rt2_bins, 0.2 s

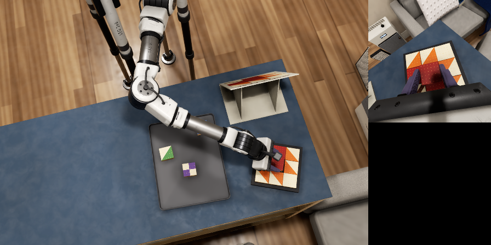R 904 31 62, 45 44 -77, 67 -74 -3, 49. Base. Camera 1032 -360 1433, -32 14 -94, 58 81 -7

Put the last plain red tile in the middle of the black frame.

0 131 131 125 129 126 131 168 128 128 128
